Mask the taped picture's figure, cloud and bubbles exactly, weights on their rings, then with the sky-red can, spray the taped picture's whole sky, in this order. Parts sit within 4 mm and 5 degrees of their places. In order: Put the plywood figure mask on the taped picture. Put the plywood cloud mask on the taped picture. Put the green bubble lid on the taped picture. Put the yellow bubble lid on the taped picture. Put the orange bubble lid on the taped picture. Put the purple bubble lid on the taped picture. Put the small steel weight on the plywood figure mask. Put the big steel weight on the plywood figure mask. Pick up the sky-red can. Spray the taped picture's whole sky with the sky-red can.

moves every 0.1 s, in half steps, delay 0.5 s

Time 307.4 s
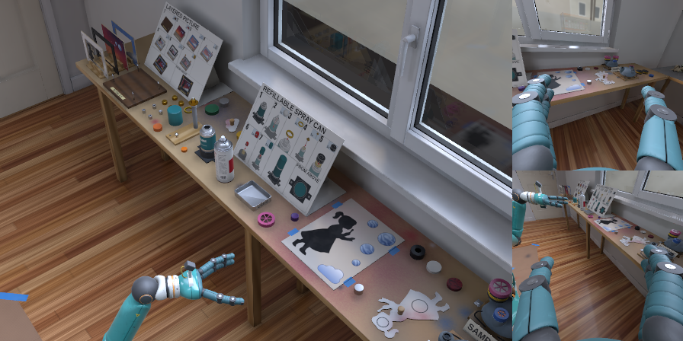C543 R542825383491529595598488513126t500425646i512574647m488574647e550844262 L475837505598508518518497402126t500575645i512426647m488426647e385897473

hold
R500498500 L500496500
R499490498e503494501 L500488500e497488499
R499478498e504486503 L499478498e496478497
R499468498e501474502 L499470498e495468498
R500462500e501466502 L497462499e496462500
R498452501e502458504 L498452501e495452503
R500444500501500497500e502450504 L500444500502500499500e494446505
R500448500e498452501 L502448499e496450504
R500456500e498456501 L500456500e498456501
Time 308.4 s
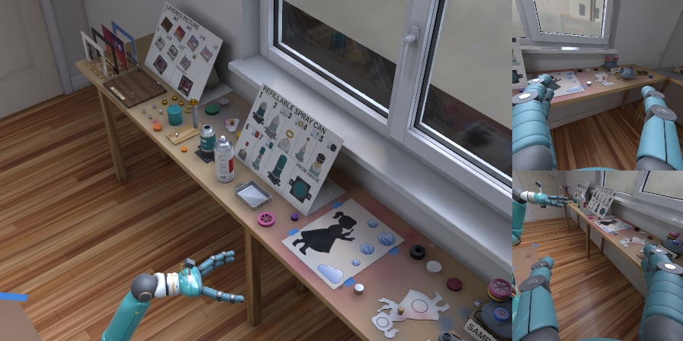C543 R542822383491529595598488513126t500425646i512574647m488574647e550842263 L475834505598507517518497402126t500575645i512426647m488426647e385894473

R500454500e498456501 L500456500e498456501
R500454500e497456499 L500454500e499456503
R500454500e497454499 L500454500e499454503
R500456500e497456499 L500456500e498456501
R499454498e496454497 L500454500e498456501
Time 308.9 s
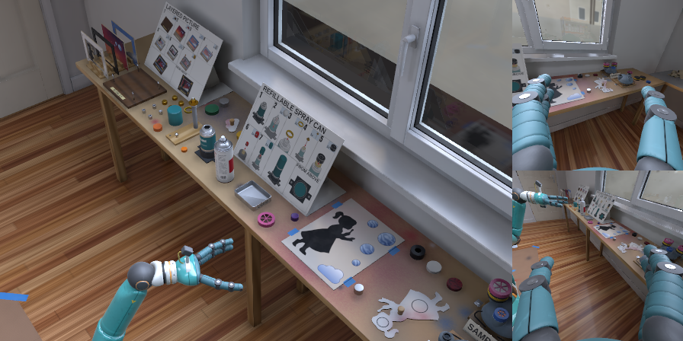C543 R542808382491529595598487513126t500425646i512574647m488574647e550831263 L475820505598507517518498402126t500575645i512426647m488426647e383881474

R499454498e495452498 L498452501e498454501
R500452500e495452498 L499454498e497454499
R500456500e494454496 L499458498499500498500e498458496
R500458500e493454495 L500456500e498458496
R499458498e491452495 L498456501e498456496
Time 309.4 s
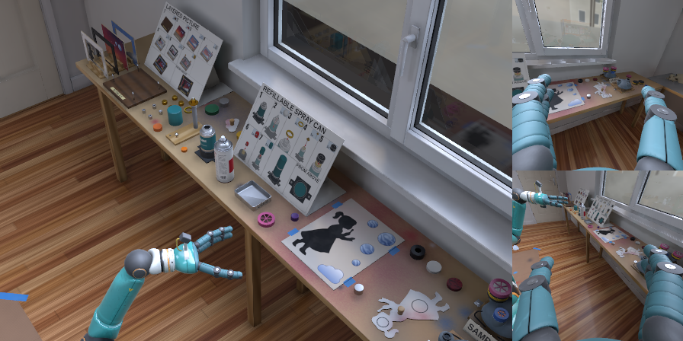C543 R542796382491529595598487513126t500425646i512574647m488574647e550819263 L475808505598507518518498402126t500575645i512426647m488426647e383869475

R499452498502502499500e490448494 L497452499e496452497
R499454498e490446494 L499454498e496452497
R500454500e488444493 L500454500502500499500e496452496
R500458500e488444493 L500458500e497454495
R500462500e487444491 L500462500e496456493
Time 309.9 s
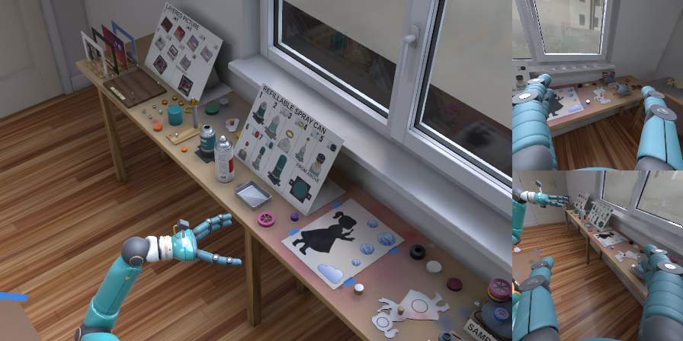C543 R541784382491529595598487513126t500425646i512574647m488574647e549806263 L474796505598506517518497402126t500575645i512426647m488426647e383857475

R500462500e485442492 L500464500e494454492
R503468501e482444491 L501470502499500503500e493458490
R505480502498500501500e482450491 L501482502e494464487
R505492502 L504494503499500503500e490476489
R505504502496500502500e501492502 L504504503e491488495
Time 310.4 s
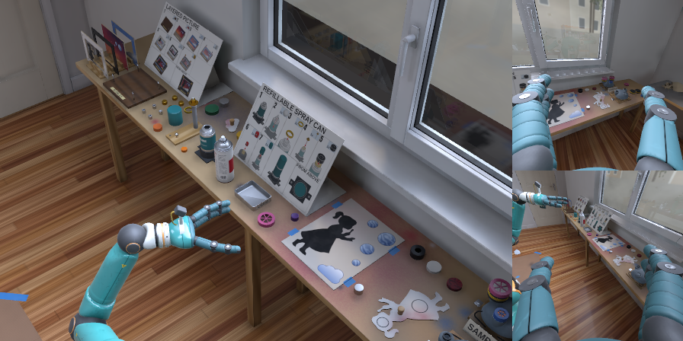C543 R541772382492528596598487513126t500425646i512574647m488574647e546791261 L474783504598505518518498402126t500575645i512426647m488426647e382844474

L503504501498500501500e496496502
hold
hold
hold
hold
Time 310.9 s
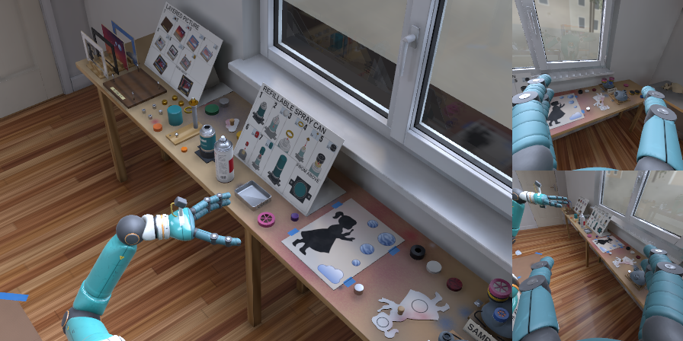C543 R542767383491529595598487513126t500425646i512574647m488574647e541778258 L475779505598507517518498402126t500575645i512426647m488426647e380835471

B501501500
B502503499
B503506499
R499498503 B504508499
B505510498
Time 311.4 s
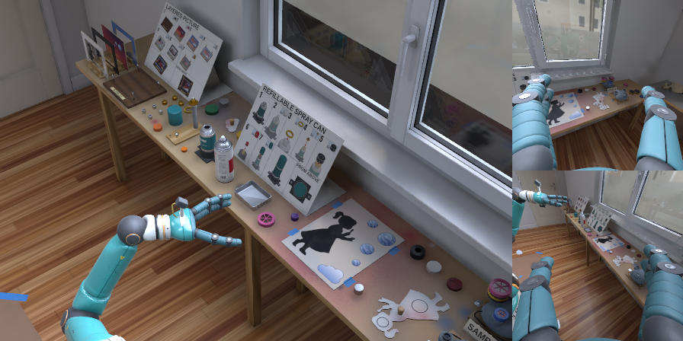C543 R542767383491530595598488513126t500425646i512574647m488574647e542779259 L475779505598508517518497402126t500575645i512426647m488426647e380834471

B507512497
B508514497
B509516497
L499500503 B510518497
B511520496
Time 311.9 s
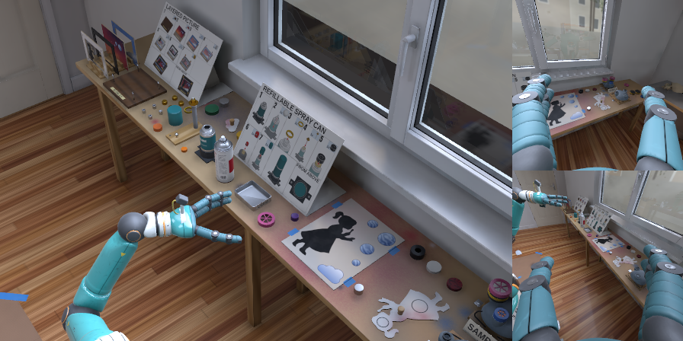C543 R542767385491530595598488513126t500425646i512574647m488574647e542779261 L475779508598507517517497402126t500575645i512426647m488426647e380834473

B513522496
B514524496
B514526495
B515528495
B516529495
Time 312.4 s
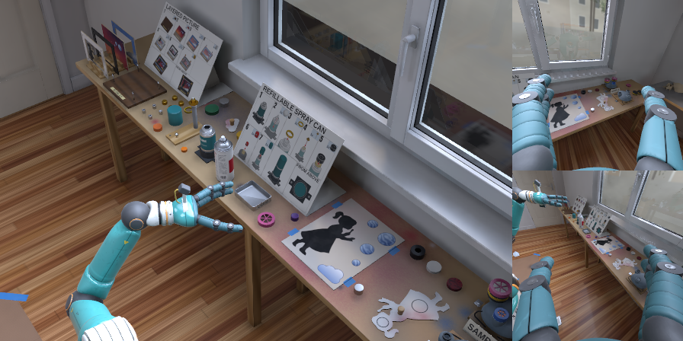C543 R541767394492529595599488512126t500425646i512574647m488574647e540779269 L476779517598507516516497401126t500575645i512426647m488426647e380834483

B517530494
B518532494
B519534494
B519535493
B520535493
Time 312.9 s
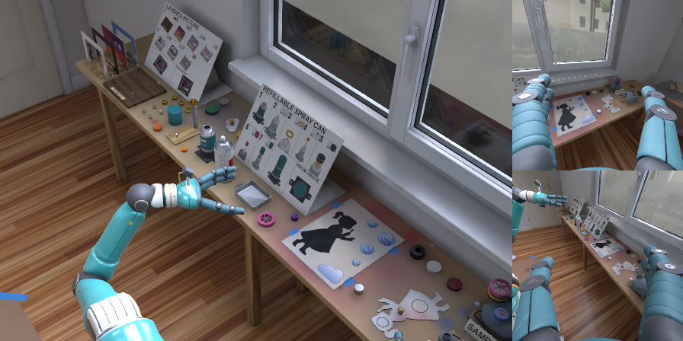C543 R541767408494529595599488510126t500425646i512574647m488574647e537779283 L477779532599507514514497401126t500575645i512426647m488426647e381834499

B521536493
B521537493
B521538493
B522539493
B523540492
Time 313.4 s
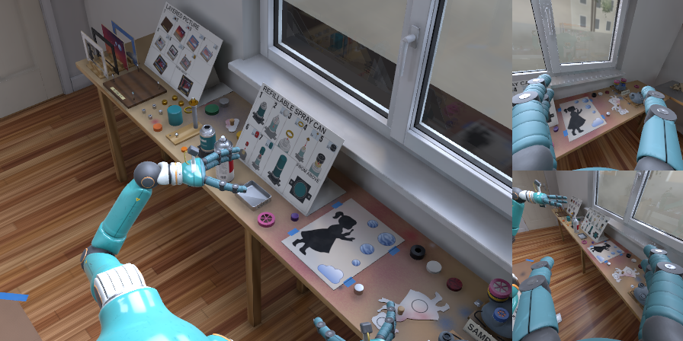C543 R540767426496530595599488508126t500425646i512574647m488574647e533779300 L480779552599507512512497401126t500575645i512426647m488426647e382834521

B523540492
B523540492
B523541492
B523541492
B523541493
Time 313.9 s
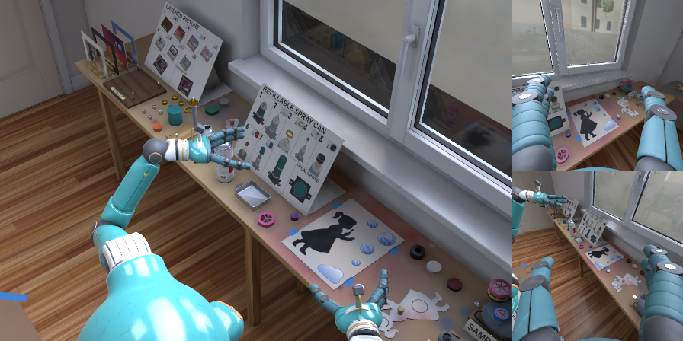C543 R540767447499529596599488505126t500425646i512574647m488574647e530779321 L483779574599507509509497400126t500575645i512426647m488426647e385834545

B523541493
B523541492
B523541492
B522540492
B522539493
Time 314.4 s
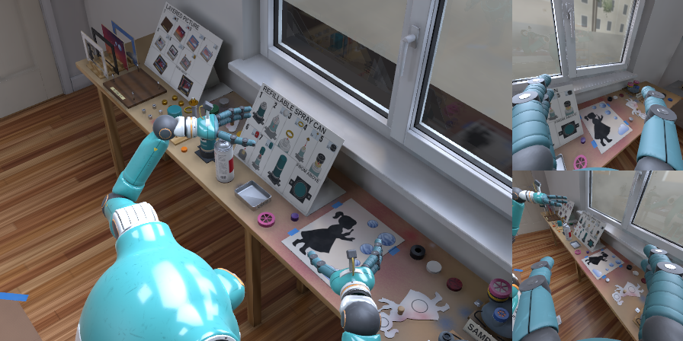C543 R540767469502529596599488502126t500425646i512574647m488574647e527779343 L487779598600507506506497400126t500575645i512426647m488426647e388834572

B522539493
B521538493
B521537493
B520536493
B520535493
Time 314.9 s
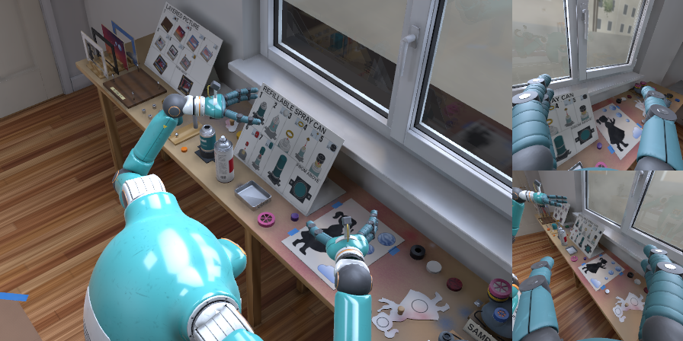C543 R541767491504530595599488499126t500425646i512574647m488574647e524779366 L492779622600507503504497400126t500575645i512426647m488426647e392834598

B519533494
B518532494
B517531494
B516529494
B516528495
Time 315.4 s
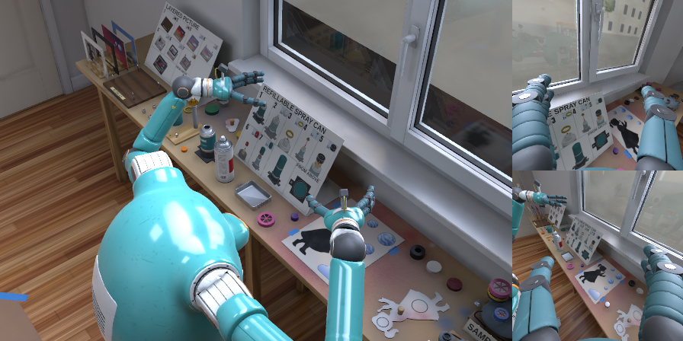C543 R543767511507530595599488497126t500425646i512574647m488574647e522779387 L497779643600507501501497400126t500575645i512426647m488426647e397834623

B515526495
B514524495
B512522496
B511521497
B510519497
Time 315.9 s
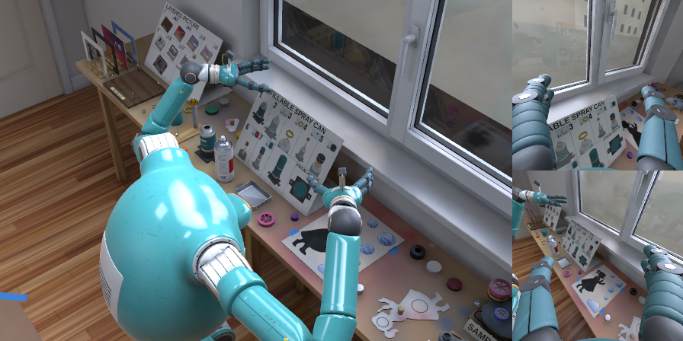C543 R544767528509530595599488494126t500425646i512574647m488574647e521779405 L501779661600507499499497400126t500575645i512426647m488426647e401834643

B509517496
B508514497
B507512498
B506510498
B505508498
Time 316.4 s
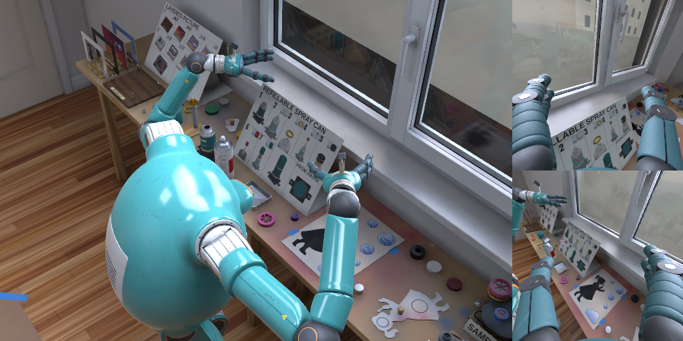C543 R546767540510529595599488493126t500425646i512574647m488574647e521779418 L505779674600507497497497400126t500575645i512426647m488426647e404834659

B503506499
B502504500
hold
hold
hold
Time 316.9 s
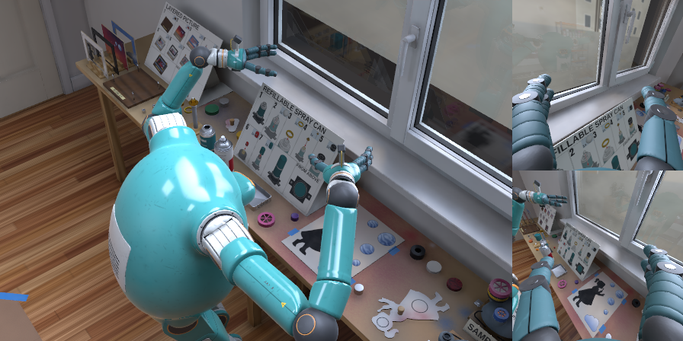C543 R547767547511530595599488492126t500425646i512574647m488574647e520779426 L507779681600507496496497400126t500575645i512426647m488426647e407834667

R510508497496498493500t500507500i500493500m500493500
R521516497493496486500t500512500i500488500m500488500
R534528492490494476500t500511500i500489500m500489500
R544536489488494470500t500509499i500490499m500490499
R546540489486494467500t500507500i500489500m500489500
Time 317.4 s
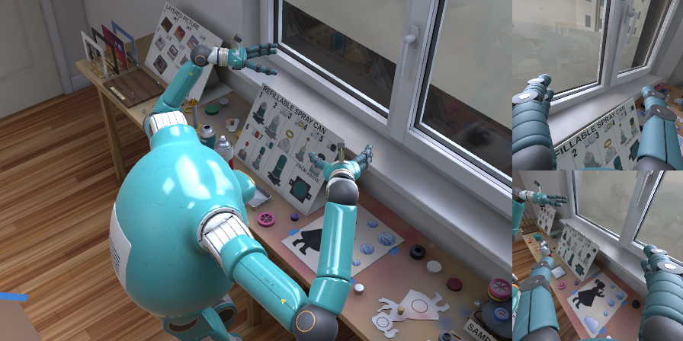C543 R547767549511529595599488492126t500425646i512574647m488574647e521779428 L508779682600507496496497400126t500575645i512426647m488426647e407834670

R544538489486492467500t500506500i500489500m500489500
R540538491486492467500t500506500i500488500m500488500
R537536493484492468500t500506500i500489500m500489500
R536534491484490468500t500507500i500489500m500489500
R534534492482488469500t500508500i500488500m500488500
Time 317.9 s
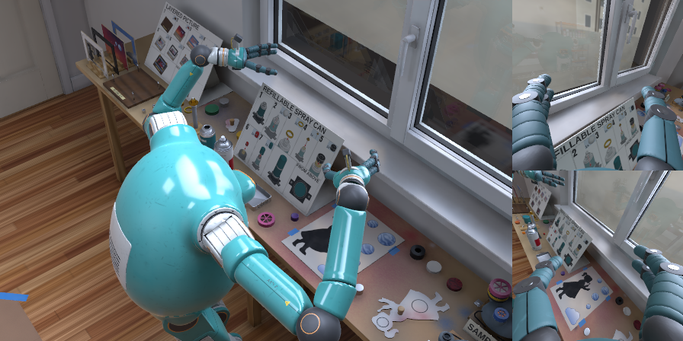C543 R555773547513535593595469498102t500440646i512558647m488558647e522782429 L508779682600507496496497400126t500575645i512426647m488426647e407834669

R530534494480488470500t500509500i500488500m500488500
R530536494480486470500t500509500i500488500m500488500
R530540492481486471500t500509500i500488500m500488500
R531544491481486471500t500511500i500494500m500494500
R530542494480486472500t500512500i500495500m500494500
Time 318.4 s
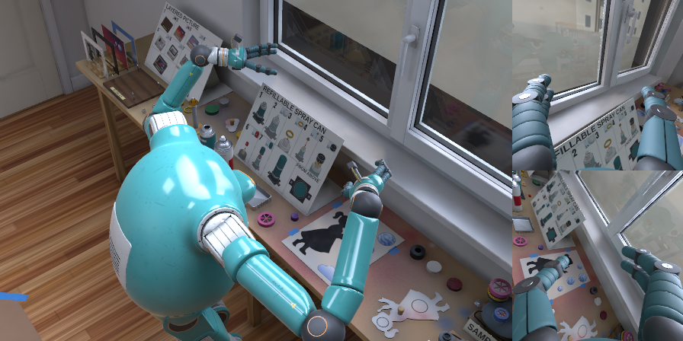C543 R565784544517543589581443512075t500449646i512541647m488541647e526787430 L507779682600507496496497400126t500575645i512426647m488426647e407834670

R529540495480484474500t500512500i500497500m500497500
R526538494479482475500t500503499i500496499m500496499
R523538493480480477500t500513496i500489497m500489497
R521538494480480477500t500504499i500497499m500497499
R521538494480480477500t500512497i500493498m500493498
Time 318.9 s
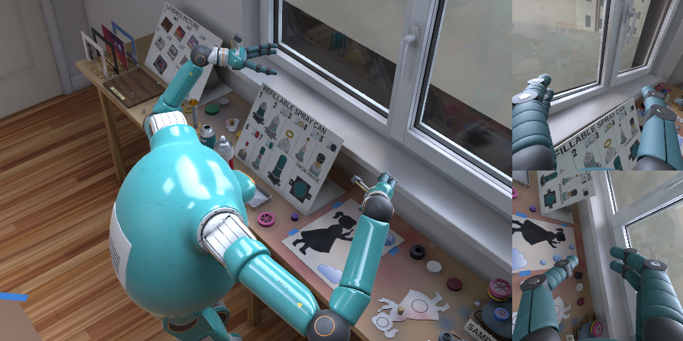C543 R573795542519553583560427533045t500464646i512526647m488526647e529791433 L508779682600507496496497400126t500575645i512426647m488426647e407834670

R521538494480480477500t500499502i500505502m500506502
R520540495480480477500
R518538496478478478500
R515534495480476481500m500502500
R514532493480474483500t500499500i500501500
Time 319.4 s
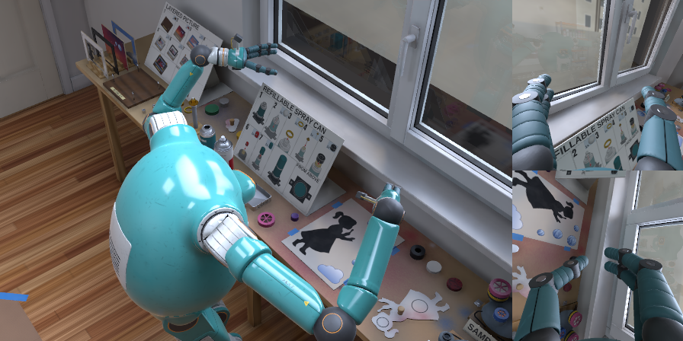C543 R580805541517564575534425556023t500478644i512518645m488517645e533794437 L508779682600507496496497400126t500575645i512426647m488426647e407834670

R513534494479474484500
R513534496478474482500
R513534494478474482500
R513534494480474481500
R508534494480474483500
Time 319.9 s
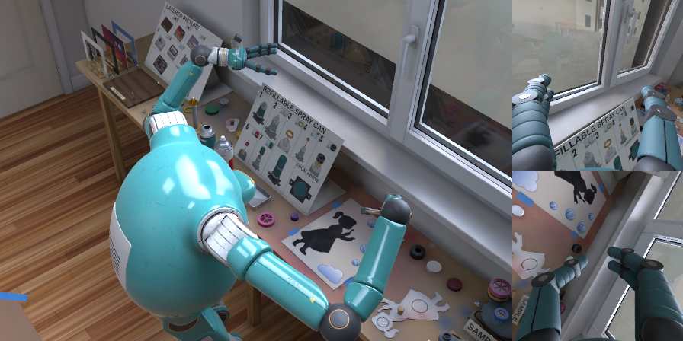C543 R584815539516573566506432573028t500477646i512522647m488522647e536797441 L508779682600507496496497400126t500575645i512426647m488426647e407834669

R508534494479474486500
R508534494479472488500
R508532494479470490500
R507530492479470490500
R507532492479472490500
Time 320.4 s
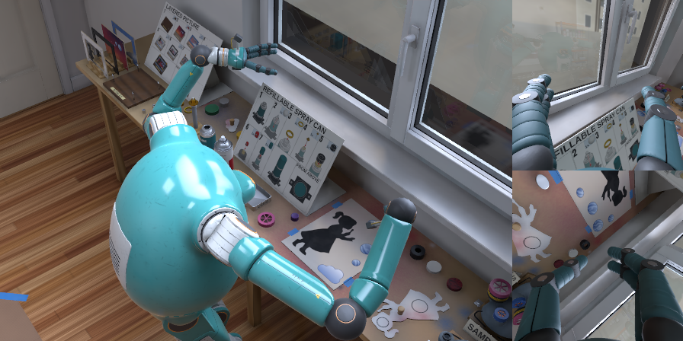C543 R587825537514583555476449583029t500476646i512522647m488522647e540798445 L508779682600507496496497400126t500575645i512426647m488426647e407834670

R505532493481472489500
R505532491481470489500
R505532491479470490500
R505532491480470492500
R505532491479470495500
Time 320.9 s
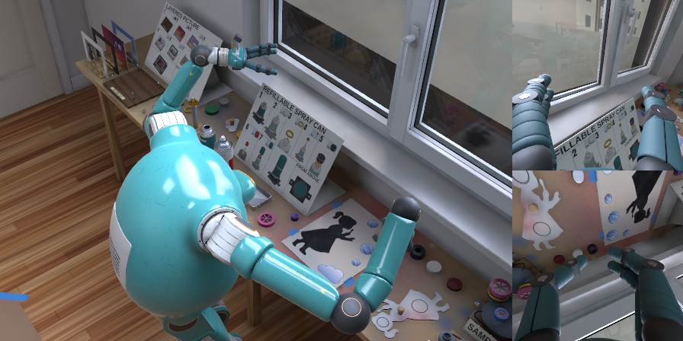C543 R589834535510590542449469580029t500476646i512522647m488522647e543799450 L508779682600507496496497400126t500575645i512426647m488426647e407834670

R505532491479468495500
R503532492480468496500
R503530492480468496500
R503526492480468496500
R503526492480470496500
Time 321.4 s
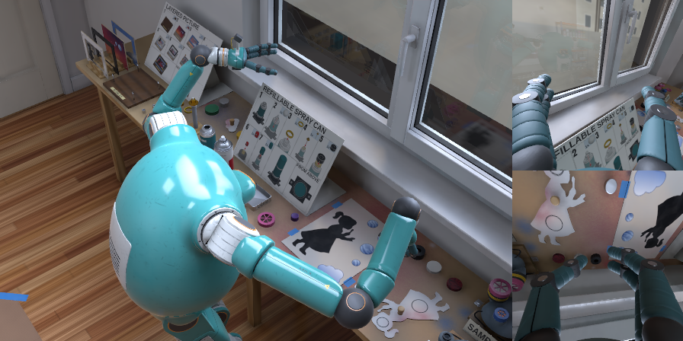C543 R590843532508596528426487566029t500476646i512522647m488522647e546800454 L508779682600507496496497400126t500575645i512426647m488426647e407834669

R503524492480470496500
R502526490480468496500
R502528490481468498500
R504530489480468501500
R504532489479468503500
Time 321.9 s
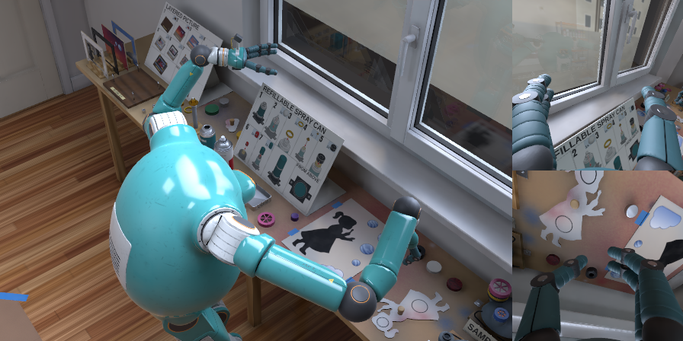C543 R591851530505599512409500542029t500476646i512522647m488522647e548801459 L508779682600507496496497400126t500575645i512426647m488426647e407834670

R504534489479470503500
R503534487479470503500
R505534487481468503500
R504536485481468503500
R504534485481472503500
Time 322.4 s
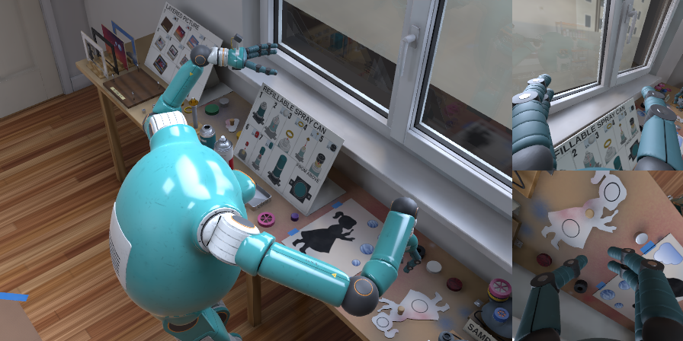C543 R592859527505600496401506513029t500476646i512522647m488522647e550802464 L508779682600507496496497400126t500575645i512426647m488426647e407834670

R502530490483476502500
R501518493489484501500
R500510496494490501500
R501504497
hold
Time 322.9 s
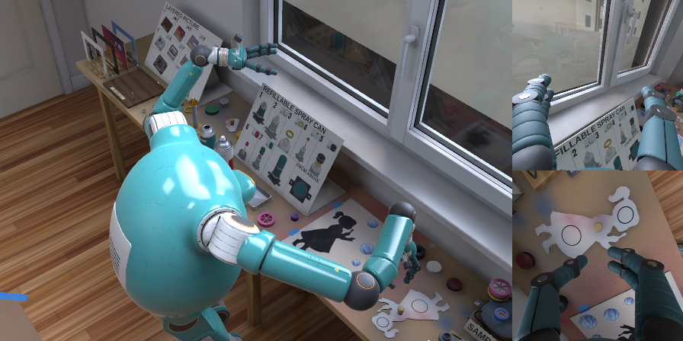C543 R593868523506598480401502483029t500476646i512522647m488522647e552804469 L508779682600507496496497400126t500575645i512426647m488426647e407834670

R501500502
hold
hold
hold
R500506491
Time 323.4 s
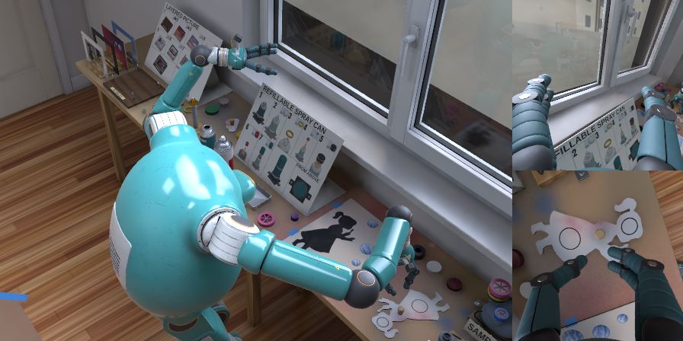C543 R593872521507596473404500472029t500476646i512522647m488522647e553806471 L508779682600507496496497400126t500575645i512426647m488426647e407834670

R502514481
R505526469
R506532462
R506532468499498498500
R505528478
R502526486
R502526490t500501500i500499500
R502520495t500505499i500496499m500497499
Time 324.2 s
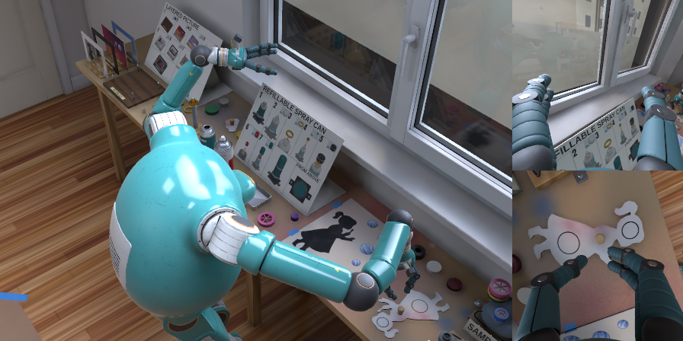C543 R593875518507596474404500472029t500476646i512522647m488522647e552806469 L508779682600507496496497400126t500575645i512426647m488426647e407834669

R502514499t500501500i500499500m500499500
Rt500505499i500496499m500496500
Rt500499500i500501500m500500501
Ri500501500
Rm500501500
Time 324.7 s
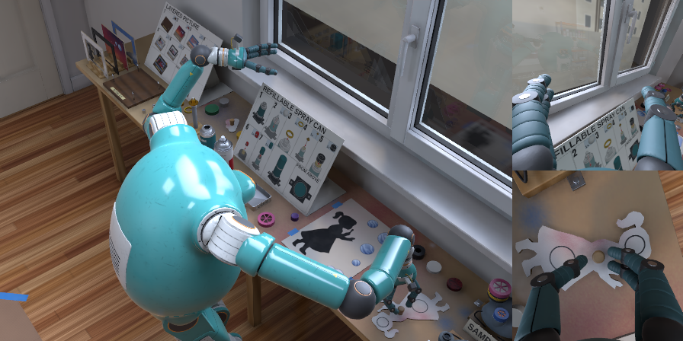C543 R594882512508596473404500471029t500477646i512522647m488522647e550809466 L508779682600507496496497400126t500575645i512426647m488426647e407834670

Rt500503500i500496500m500495499
Rm500494499
Rt500504500i500495500m500495500
Rt500504500i500495500m500496500
Rt500504500i500495500m500496500
Rt500504500i500495500m500496500
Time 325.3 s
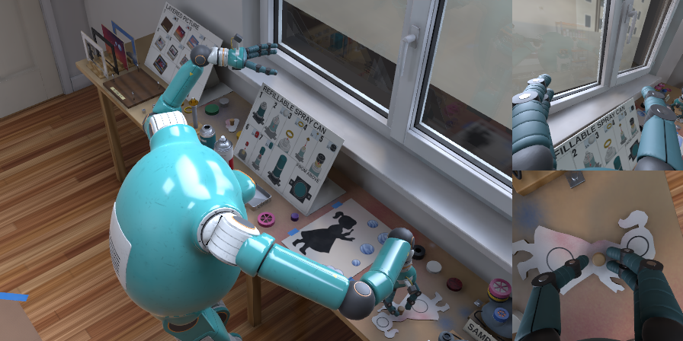C543 R594884512508596473404500471025t500479645i512521646m488520647e550810466 L508779682600507496496497400126t500575645i512426647m488426647e407834670

Rt500499500i500501500m500496500
Rt500503499i500497499m500499499
Rt500510496i500492497m500495497
Rt500513495i500490496m500493497
Ri500490496
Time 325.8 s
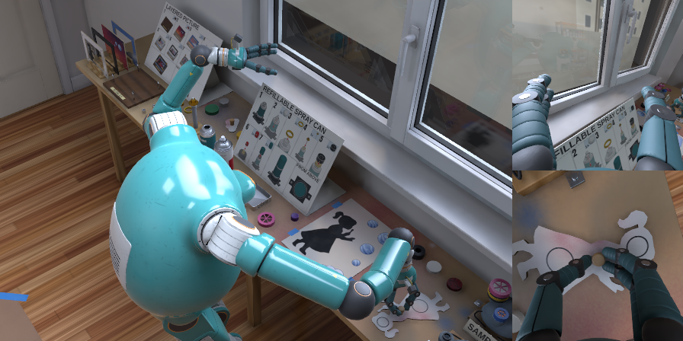C543 R594884512508596473404500471013t500484645i512514647m488513647e550810466 L508779682600507496496497400126t500575645i512426647m488426647e407834670

Rm500493498
Ri500490496
hold
hold
R498486501
R497470504500502500500
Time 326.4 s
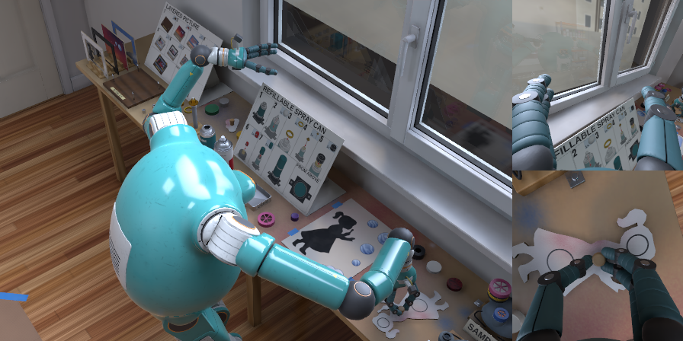C543 R594884511508596473404500471010t500486645i512513647m488511646e550810466 L508779682600507496496497400126t500575645i512426647m488426647e407834670

R496458511502508499500
R493456517501516502500
R490460521501526502500e511482517
R490470525500534500500
R489480523500538500500
R489486523500538500500
R491488522500538500500
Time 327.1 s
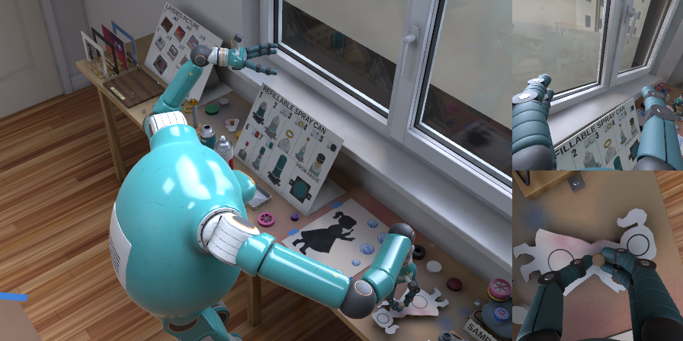C543 R594879513508596474404501474009t500486645i512513646m488511646e550808466 L508779682600507496496497400126t500575645i512426647m488426647e407834669

R488492526500538500500
R486492529500538500500
R485492532502538499500
R484494535502538499500e509492522
R481496538501538502500e510488524
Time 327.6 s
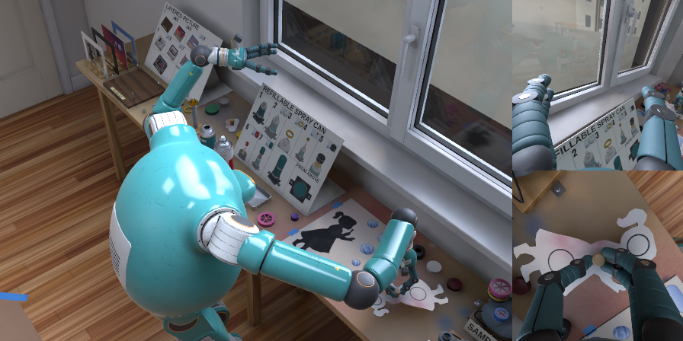C543 R591871518499596472400500503009t500486645i512513646m488511646e552806471 L508779682600507496496497400126t500575645i512426647m488426647e407834669

R481496543500538500500
R478498546500540500500
R479498544502540499500e505496524
R478498542503538501500e506490521
R481498538502538499500t500511495i500489496m500493497e503496521
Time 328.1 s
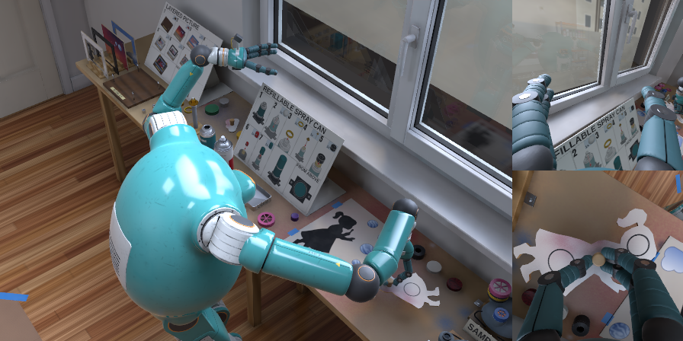C543 R587869527490596475408500538009t500486645i512513646m488511646e554807478 L508779682600507496496497400126t500575645i512426647m488426647e407834669

R483502538500538500500
R482500536501538502500
R482500536501538502500
R482500536502538499500
R482500536502538499500
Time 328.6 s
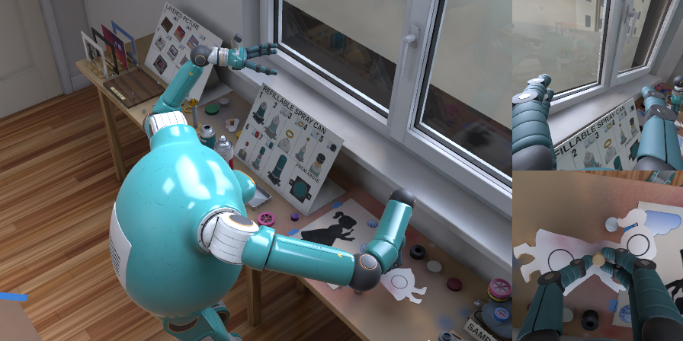C543 R581868538481596480427500568009t500486645i512513646m488511646e556806485 L508779682600507496496497400126t500575645i512426647m488426647e407834670

R482500536500538500500
R482500536500538500500
R482500536500540500500
R482500536503538501500
R482500536503538501500
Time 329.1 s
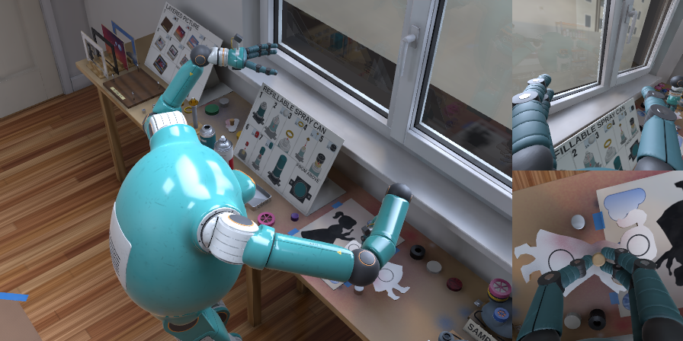C543 R576869548475596488455500589009t500486645i512513646m488511646e556808489 L508779682600507496496497400126t500575645i512426647m488426647e407834669

R482500536500538500500
R480500537500538500500
R479500539502538499500
R479502539502540499500
R479502539500540500500e499506512
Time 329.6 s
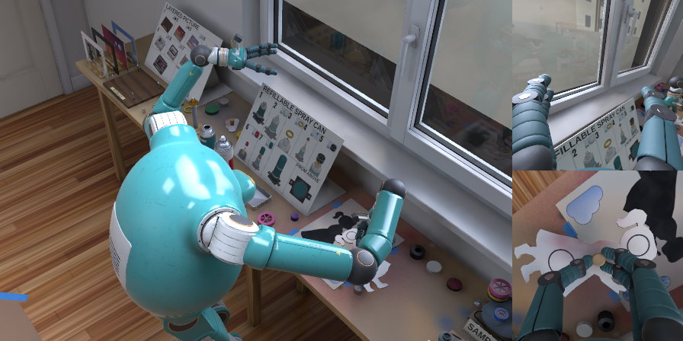C543 R571868558472596497490500599009t500486645i512513646m488511646e555811492 L508779682600507496496497400126t500575645i512426647m488426647e407834669

R479504539501538502500
R481504538501538502500
R480506537500538500500
R482506536502538499500
R483508533502538499500e489524510
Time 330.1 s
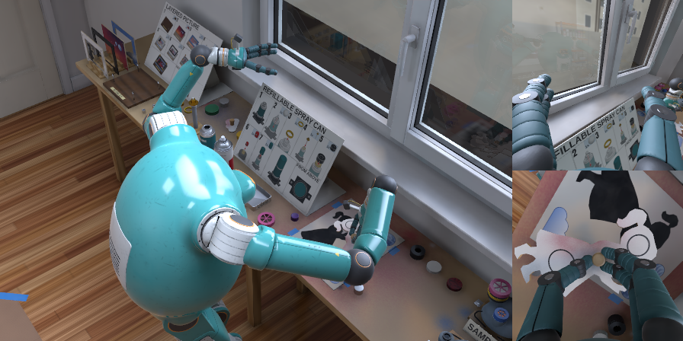C543 R566869569474596507525499597009t500486645i512513646m488511646e554815495 L508779682600507496496497400126t500575645i512426647m488426647e407834669

R484508530500538500500
R484510530500538500500
R485510528502538499500
R486512525503536501500
R489512519501530502500
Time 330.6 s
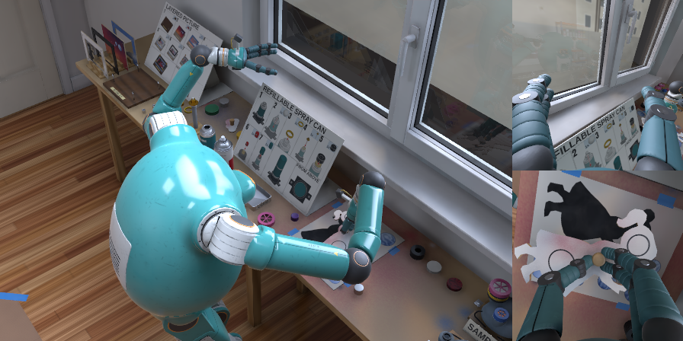C543 R561870579477596516558500582009t500486645i512513646m488511646e553818498 L508779682600507496496497400126t500575645i512426647m488426647e407834669

R492508515500522500500
R495504509500512500500
R497502504500506500500
hold
hold
